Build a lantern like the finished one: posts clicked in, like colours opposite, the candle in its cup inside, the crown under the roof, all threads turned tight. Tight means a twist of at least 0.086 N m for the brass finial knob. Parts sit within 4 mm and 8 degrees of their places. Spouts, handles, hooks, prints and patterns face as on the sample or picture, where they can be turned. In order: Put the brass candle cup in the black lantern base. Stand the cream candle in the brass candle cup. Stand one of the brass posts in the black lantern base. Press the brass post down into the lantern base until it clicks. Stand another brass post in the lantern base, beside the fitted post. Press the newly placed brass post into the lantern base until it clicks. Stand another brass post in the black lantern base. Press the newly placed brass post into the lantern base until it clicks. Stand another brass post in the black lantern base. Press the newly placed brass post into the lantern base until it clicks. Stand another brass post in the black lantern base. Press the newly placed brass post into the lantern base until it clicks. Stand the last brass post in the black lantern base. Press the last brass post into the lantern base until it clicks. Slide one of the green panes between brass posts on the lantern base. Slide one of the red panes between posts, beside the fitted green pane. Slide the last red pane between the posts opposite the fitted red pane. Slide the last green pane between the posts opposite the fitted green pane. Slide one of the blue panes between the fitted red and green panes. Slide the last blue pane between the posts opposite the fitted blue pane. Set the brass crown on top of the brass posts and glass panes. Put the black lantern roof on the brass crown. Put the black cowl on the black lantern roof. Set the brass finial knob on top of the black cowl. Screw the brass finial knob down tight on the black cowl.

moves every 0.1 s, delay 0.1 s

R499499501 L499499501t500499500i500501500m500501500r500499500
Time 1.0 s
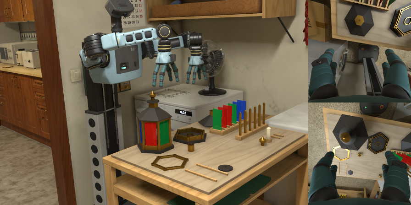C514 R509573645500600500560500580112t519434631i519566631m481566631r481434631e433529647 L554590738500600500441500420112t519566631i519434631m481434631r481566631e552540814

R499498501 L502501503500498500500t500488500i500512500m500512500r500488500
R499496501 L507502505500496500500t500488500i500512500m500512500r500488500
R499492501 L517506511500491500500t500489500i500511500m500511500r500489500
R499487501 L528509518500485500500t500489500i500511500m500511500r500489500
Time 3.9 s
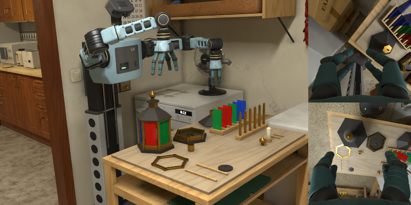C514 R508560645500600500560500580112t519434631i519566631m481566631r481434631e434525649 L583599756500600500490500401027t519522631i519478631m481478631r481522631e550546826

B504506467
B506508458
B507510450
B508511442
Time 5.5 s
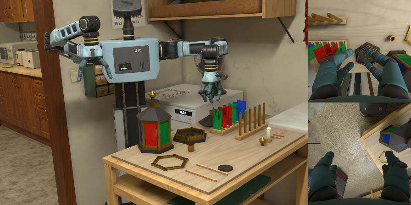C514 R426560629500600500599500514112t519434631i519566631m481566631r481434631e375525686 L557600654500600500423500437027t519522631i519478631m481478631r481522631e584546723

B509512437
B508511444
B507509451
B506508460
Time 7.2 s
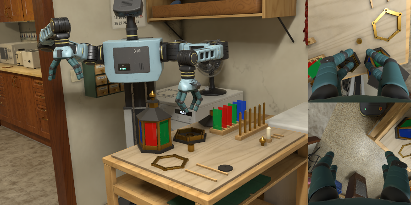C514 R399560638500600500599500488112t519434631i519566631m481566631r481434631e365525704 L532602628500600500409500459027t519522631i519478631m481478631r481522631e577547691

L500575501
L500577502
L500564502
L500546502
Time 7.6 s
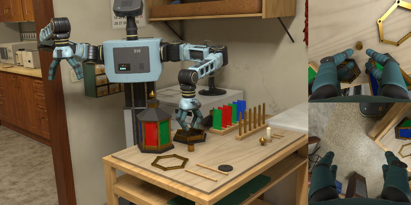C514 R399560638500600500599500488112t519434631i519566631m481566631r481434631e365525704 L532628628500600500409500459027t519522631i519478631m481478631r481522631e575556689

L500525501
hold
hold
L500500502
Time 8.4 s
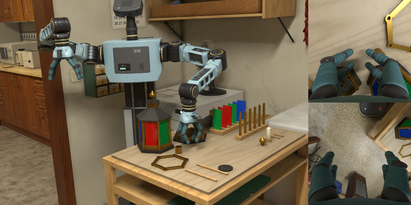C514 R399560638500600500599500488112t519434631i519566631m481566631r481434631e365525704 L532637628500600500409500459027t519522631i519478631m481478631r481522631e574558689

L474499493500472500500e480501483
L465499491500463500500e474501479
L465499491500464500500
L472499493500471500500
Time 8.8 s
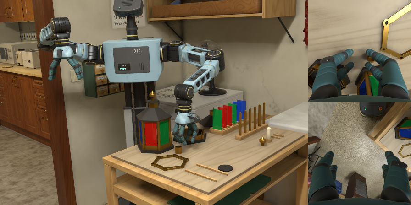C514 R399560638500600500599500488112t519434631i519566631m481566631r481434631e365525704 L526637626500600500422500437027t519522631i519478631m481478631r481522631e569558685

L483499496500482500500
hold
hold
hold
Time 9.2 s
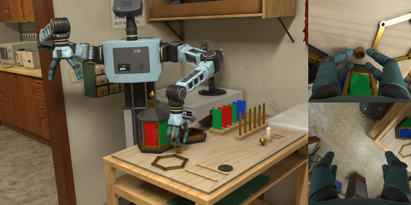C514 R399560638500600500599500488112t519434631i519566631m481566631r481434631e365525704 L518637623500600500441500419027t519522631i519478631m481478631r481522631e564559681

hold
hold
L500507501499500500500t500495500i500505500m500505500r500495500
L501515501
L501518501t500494500
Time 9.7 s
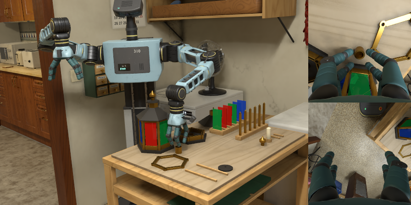C514 R399560638500600500599500488112t519434631i519566631m481566631r481434631e365525704 L518637623500600500442500419026t519521631i519479631m481479631r481521631e564559681

L501516501t500494500i500505500m500505500r500495500
L500511502t500494500i500505500m500505500r500495500
L500506502t500494500
L500502501t500494500i500505500m500505500r500495500
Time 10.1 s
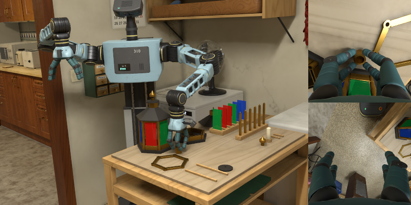C514 R399560638500600500599500488112t519434631i519566631m481566631r481434631e365525704 L518643623500600500442500419010t519512631i519486631m481486631r481514631e563562681

Lt500494500i500505500m500505500r500495500
L500500501t500499500m500499500
Lt500498500i500501500m500501500r500499500
Lt500495497i500506497m500507497r500494497
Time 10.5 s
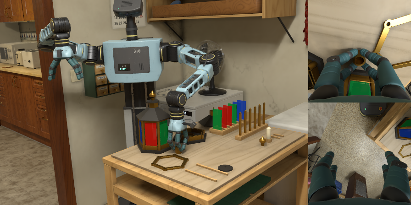C514 R399560638500600500599500488112t519434631i519566631m481566631r481434631e365525704 L518644623500600500442500419003t519508632i519489631m481488631r481511631e563562681

Lt500490495i500512494m500514494r500488494
Lt500489494i500516492m500517492r500485492
Lr500486493
hold
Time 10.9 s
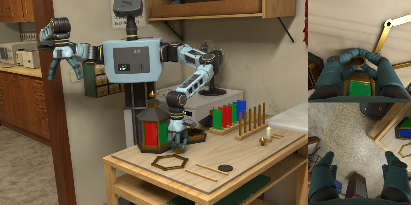C514 R399560638500600500599500488112t519434631i519566631m481566631r481434631e365525704 L518644623500600500442500419000t519505630i519492630m481491630r481508630e563562680

L500498501i500513494r500487494
L501492502
L503483503
L514472510
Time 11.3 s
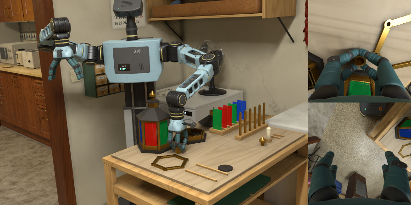C514 R399560638500600500599500488112t519434631i519566631m481566631r481434631e365525704 L518643623500600500442500419000t520505630i519492630m481491630r481508630e563562681

L527466518500501500500
L543470530
L553478540
L551485553500501500500
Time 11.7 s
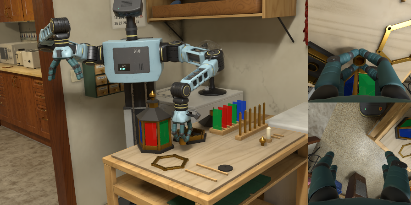C514 R399560638500600500599500488112t519434631i519566631m481566631r481434631e365525705 L528633630500600499441499419000t520505630i519492630m481491630r481508630e576556691

L541488563501502499500
L521489572
L504492575
L492503570501501500500
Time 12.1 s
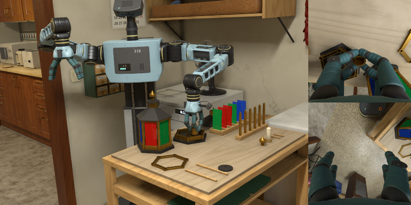C514 R399560638500600500599500488112t519434631i519566631m481566631r481434631e365525704 L539629647500600498440499420000t520505630i519492630m481491630r481508630e587554705

L489516559
L491523540
L494523522
L498516509
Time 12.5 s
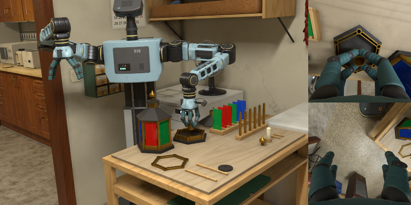C514 R399560639500600500599500488112t519434631i519566631m481566631r481434631e365525704 L536634668501600499439499420000t520505630i519492630m481491630r481508630e591554716

hold
hold
hold
hold
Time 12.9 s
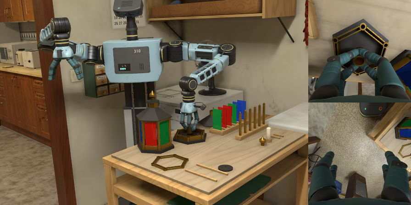C514 R399560638500600500599500488112t519434631i519566631m481566631r481434631e365525704 L536637669500600499439500420000t520505630i519492630m481491630r481508630e591555716

L499501501501501500500
L498504501502501500500
L498504501
L499504501
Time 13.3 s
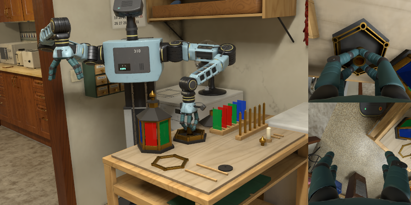C514 R399560638500600500599500488112t519434631i519566631m481566631r481434631e365525704 L536637669500600500439500421000t520505630i519492630m481491630r481508630e591555715

L500503501
L500504501
L500506501
L500507501
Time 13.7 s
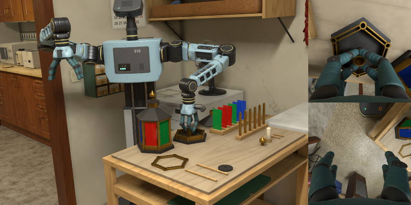C514 R399560638500600500599500488112t519434631i519566631m481566631r481434631e365525704 L536639669500600501439501421000t520505630i519492630m481491630r481508630e590555714

hold
L499503501
hold
hold
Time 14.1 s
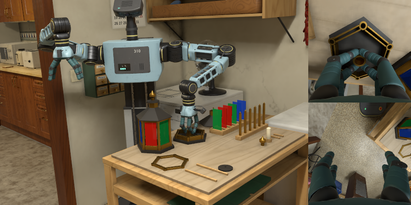C514 R399560638500600500599500488112t519434631i519566631m481566631r481434631e365525704 L536641669500600501439501421000t520505630i519492630m481492629r481508630e590556713

hold
Lt499494497i500511495m500510495r500490495
Lt499505500i500500499m500499499r500501499
Lt499516501i500487501m500487501r500513501
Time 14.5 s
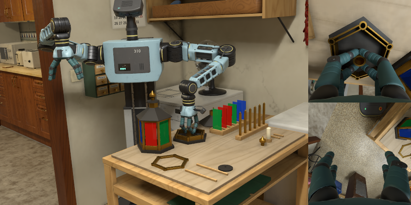C514 R399560638500600500599500488112t519434631i519566631m481566631r481434631e365525704 L535641669500600501439501421000t520505630i519492630m481492629r481508630e590556713

Lt499519501i500483501m500483501r500517501
Lt499517501i500482501m500483501r500517501
L500499501t500508501i500490501m500490501r500509501
Lt500502500i500497500m500497500r500503500
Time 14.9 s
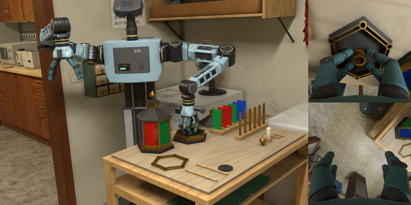C514 R399560638500600500599500488112t519434631i519566631m481566631r481434631e365525704 L535641669500600501439501421035t519526631i519474631m481475631r481526631e590556713

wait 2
L500499501
L500498501
L500497501
L500492501
L500485501
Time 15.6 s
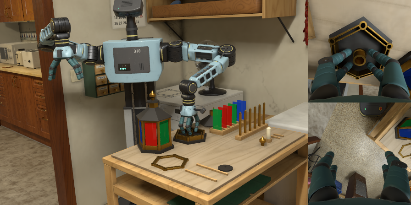C514 R399560638500600500599500488112t519434631i519566631m481566631r481434631e365525704 L535640669500600501439501421035t519525631i519474631m481474631r481526631e590556714

L503469500
L509451498
L522439495500499499500
L539437490
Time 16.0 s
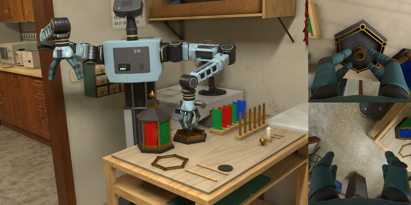C514 R399560638500600500599500488112t519434631i519566631m481566631r481434631e365525704 L537632669500600501439501421035t519525631i519474631m481474631r481526631e591554717

L557447485
L570461480500499500500
Re501499499 L578474478e504499525
L583481477500499500500
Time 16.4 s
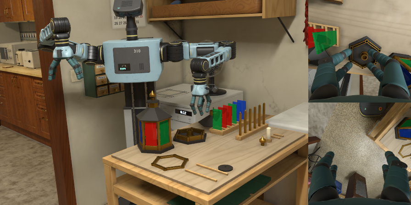C514 R399560638500600500599500488112t519434631i519566631m481566631r481434631e365525704 L553614665500600501439501420035t519525631i519474631m481474631r481526631e594550728

L584485477
L585486477
L584487477499499499500
L584487476
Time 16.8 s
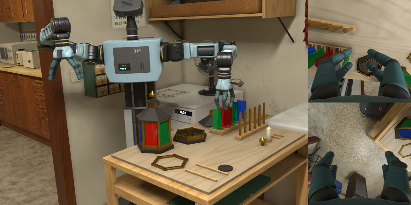C514 R399560638500600500599500488112t519434631i519566631m481566631r481434631e365525704 L584607656499600501440500420035t519525631i519474631m481474631r481526631e594550732

L582497477499499499500
L577511479
L564530483
L547548488
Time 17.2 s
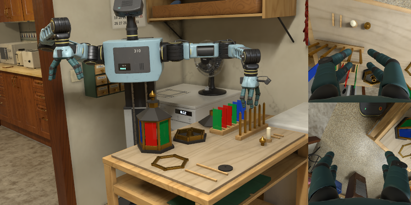C514 R399560638500600500599500488112t519434631i519566631m481566631r481434631e365525704 L608607650498600501441499419035t519525631i519474631m481474631r481526631e593550725

L528553494
L514546498
L506531500
L502516501
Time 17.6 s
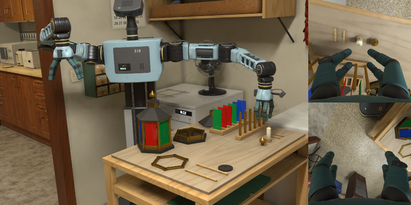C514 R399560638500600500599500488112t519434631i519566631m481566631r481434631e365525704 L620622647499600501441500419035t519525631i519474631m481474631r481526631e591552716

L500506502
hold
hold
L499499501
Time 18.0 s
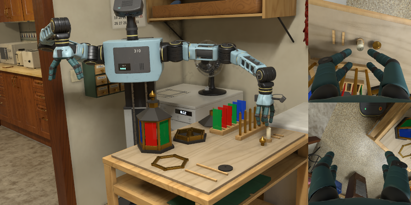C514 R399560638500600500599500488112t519434631i519566631m481566631r481434631e365525704 L621627647500600500441500419035t519525631i519474631m481474631r481526631e591553715

L499501501t500496500i500505500m500504500r500496500
L499510500
L499519500t500496500r500496500
L499523500t500496500i500505500m500504500r500496500
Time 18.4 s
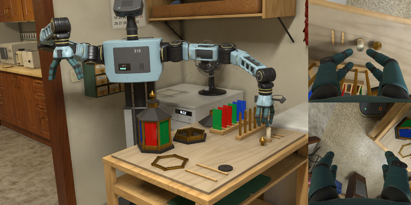C514 R399560638500600500599500488112t519434631i519566631m481566631r481434631e365525704 L621630647500600500441500419027t519522631i519478631m481478630r481522631e590554714

L499521500t500496500i500505500r500496500
L499514501t500496500m500504500r500496500
L499507501t500496500i500504500r500496500
Lt500496500i500504500m500504500r500496500
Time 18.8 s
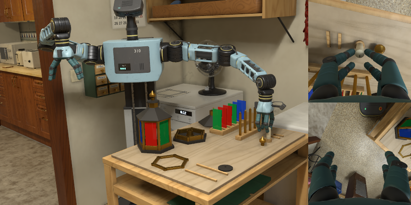C514 R399560638500600500599500488112t519434631i519566631m481566631r481434631e365525704 L621635646500600500441500419018t519517631i519483631m481482630r481518631e590555712

L499500501t500501500i500499500r500496500
Li500499500m500503501r500496501
Lm500503501r500496501
Lm500504500r500496500
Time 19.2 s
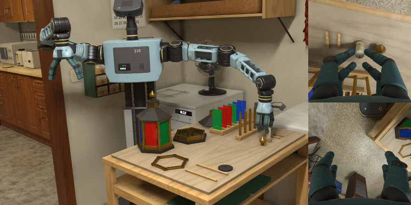C514 R399560638500600500599500488112t519434631i519566631m481566631r481434631e365525704 L621636646500600500441500419019t519518631i519482631m481485631r481514631e590556712

Lm500505500r500494500
Lm500505500r500494500
Lm500505500r500495500
Lm500505500r500495500
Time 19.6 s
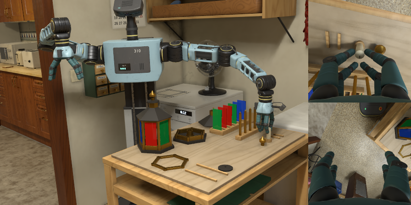C514 R399560638500600500599500488112t519434631i519566631m481566631r481434631e365525704 L621636646500600500441500419019t519518631i519482631m481490631r481507631e590556712

Lm500505500
Lt500497499i500505499m500504498r500496498
Lt500493498i500511496m500510495r500490495
Lt500496500i500505500m500503499r500498499
L499498502t500498500i500504499m500506498r500494498
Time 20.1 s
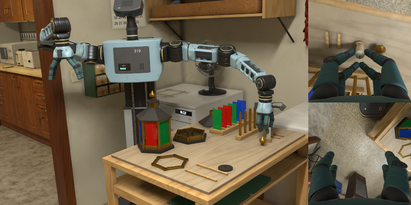C514 R399560638500600500599500488112t519434631i519566631m481566631r481434631e365525704 L621636646500600500441500419016t519516630i519484631m481493631r481505631e590556712

L499492502t500494498i500511496m500512495r500488494
L499484502t500491496i500517493m500517492r500482491
L499468501i500516493m500517491
L499453501t500490496i500516493m500517491r500482491
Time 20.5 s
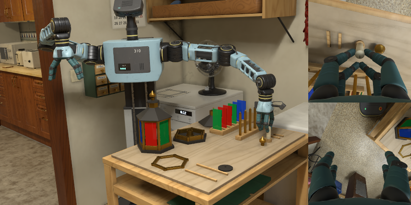C514 R399560638500600500599500488112t519434631i519566631m481566631r481434631e365525704 L621634646500600500441500419015t519516631i519485631m481494631r481505631e590555713

L499442501
L499440502
L499450502
L499464502
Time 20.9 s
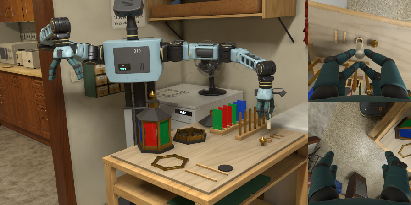C514 R399560638500600500599500488112t519434631i519566631m481566631r481434631e365525704 L621615646500600500441500419014t519516630i519485631m481494631r481504631e592551718

L499480501
hold
hold
hold
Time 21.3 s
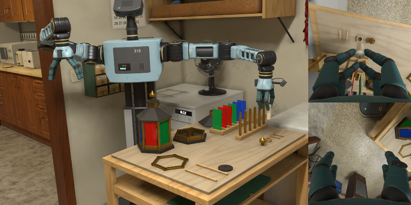C514 R399560638500600500599500488112t519434631i519566631m481566631r481434631e365525704 L621608646500600500441500419014t519516630i519485631m481494631r481504631e592550718

hold
B500500503
B500500513
B500500527
B501500542
